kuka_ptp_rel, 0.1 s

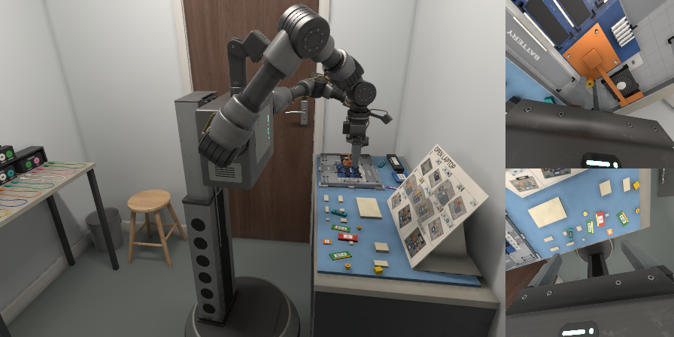R joints 146 -1 -132 107 -33 42 -161, 455 -41 1108, 0 0 -100, 0 -100 0, 110. L joints 106 63 -128 82 -68 10 -26, 485 573 865, 0 0 -100, -70 71 0, 14. Torso joints 711. Base. Camera 414 -1078 1509, -26 88 -40, 96 27 -4

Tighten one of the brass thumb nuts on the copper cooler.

R: PTP_REL {A1 0.02, A2 0.08, A3 -0.01, A4 0.10, A5 0.01, A6 -0.06, A7 -0.01}
L: PTP_REL {A1 0.05, A2 0.12, A3 0.06, A4 0.20, A5 -0.08, A6 -0.07, A7 -11.79}
L: GRIP(9.8)
